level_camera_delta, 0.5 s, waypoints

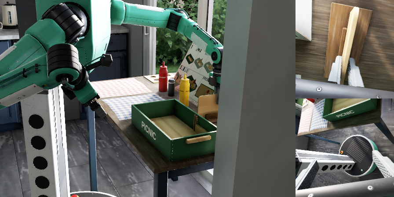R -156 338 961, 18 66 73, 56 54 -63, 110. L 320 544 1529, -1 100 1, 37 1 -93, 13. Base. Camera 630, 0 33 94, 100 -1 0

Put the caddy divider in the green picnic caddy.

R500500500 L500474500500500500487 B500500500
